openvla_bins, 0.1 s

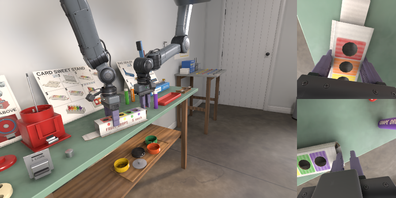R -16 34 802, 5 91 41, 78 -29 55, 19. L -163 98 703, 5 96 29, -61 -20 77, 62. Base. Camera 1176, -6 -95 -29

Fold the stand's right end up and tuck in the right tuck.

128 127 128 128 128 128 54 128 128 128 128 128 128 143 128 128 128
